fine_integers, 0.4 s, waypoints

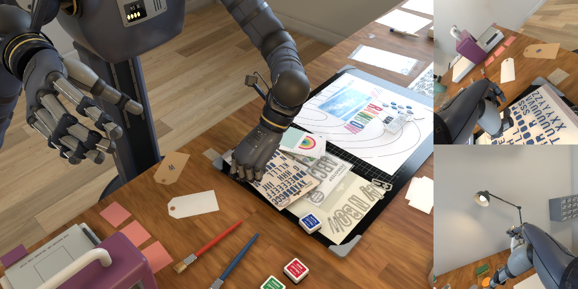R 524 -303 403, 74 43 -52, 66 -63 41, 96, tips 15 -12 123, 21 106 124, 4 106 125, -13 107 122, -28 104 102. L 472 -17 42, 0 11 -99, 13 99 11, 5, tips 18 -32 107, 18 -62 108, 7 -43 74, -10 -40 66, -21 -39 60. Camera 855 -451 676, -55 48 -68, 69 72 -5
52434,-30278,40327,-23730,-13402,-15295,9600,1492,-1202,12307,2112,10563,12425,394,10631,12533,-1256,10666,12163,-2816,10434,10224,47206,-1680,4199,-2038,-31254,-1677,547,1774,-3225,10666,1774,-6224,10821,655,-4320,7435,-1017,-4028,6578,-2129,-3892,5968

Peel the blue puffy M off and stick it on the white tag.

52426,-30295,40344,-23723,-13400,-15304,9600,1492,-1200,12307,2112,10562,12425,393,10631,12533,-1256,10666,12164,-2816,10434,10224,48940,-1011,3800,-2033,-31304,-1721,581,1775,-3279,10656,1751,-6240,10888,649,-4333,7369,-1025,-4023,6561,-2096,-3885,5976
